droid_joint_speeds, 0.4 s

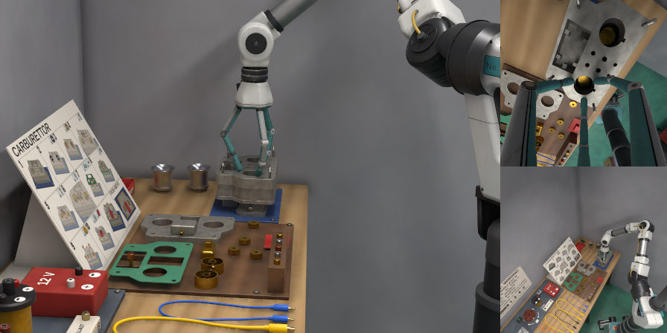R joints 32 129 -74 107 -61 50 11, 192 -623 105, 0 0 -100, -79 61 0, 46, tips 0 -29 199, 25 15 199, -26 16 199. Torso joints 391. Base. Camera 1109 966 644, -48 -83 -28, -87 49 2

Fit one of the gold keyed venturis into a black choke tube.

[-0.33, -0.02, 0.45, 0.20, -0.02, -0.04, 0.82, 0.70, 0.000, -0.007, 0.003, 0.002, -0.001, 0.003, -0.001, -0.001, 0.003, 0.000, 0.000, 0.000, 0.000]
